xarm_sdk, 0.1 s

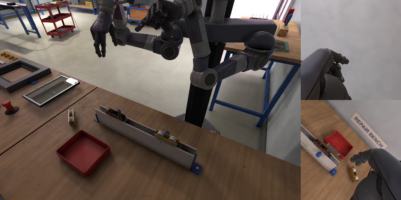R 366 -421 306, 0 0 -100, 100 0 0, 96, tips 15 -12 123, 24 105 124, 6 106 125, -10 40 66, -22 39 60. L 464 -176 412, 89 18 -43, -38 82 -43, 72, tips 15 12 123, 16 -106 124, 6 -44 74, -10 -40 66, -21 -39 60. Base. Camera 934 -25 575, -71 -27 -65, -33 94 -2
right.set_servo_cartesian([366.2, -421.2, 305.8, -179.9, -0.1, 90.0])
right.set_gripper_position(850)
right.move_thumb(15.0, -12.3, 123.0)
right.move_index(23.7, 105.4, 124.3)
right.move_middle(6.1, 106.3, 125.3)
right.move_ring(-10.2, 40.4, 65.9)
right.move_little(-21.6, 39.0, 59.8)
left.set_servo_cartesian([464.5, -176.5, 412.0, -134.9, 52.8, -116.7])
left.set_gripper_position(637)
left.move_thumb(15.1, 12.3, 123.0)
left.move_index(15.5, -105.5, 123.8)
left.move_middle(6.1, -43.7, 74.3)
left.move_ring(-10.2, -40.3, 66.0)
left.move_little(-21.2, -39.2, 59.8)
base.move(0.0, 0.0, 0.0)

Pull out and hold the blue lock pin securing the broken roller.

right.set_servo_cartesian([365.9, -421.4, 305.3, -179.8, -0.1, 90.0])
right.move_thumb(14.9, -12.0, 123.1)
right.move_index(23.1, 105.6, 124.3)
right.move_middle(5.9, 106.3, 125.3)
right.move_ring(-10.2, 39.7, 66.0)
right.move_little(-20.8, 38.6, 59.5)
left.set_servo_cartesian([440.9, -221.9, 402.3, -134.9, 69.8, -125.3])
left.set_gripper_position(635)
left.move_thumb(15.1, 12.0, 123.1)
left.move_index(15.7, -105.7, 124.2)
left.move_middle(6.6, -43.3, 75.0)
left.move_ring(-10.3, -40.4, 65.9)
left.move_little(-21.6, -39.2, 60.4)
base.move(-0.1, 0.1, 0.0)
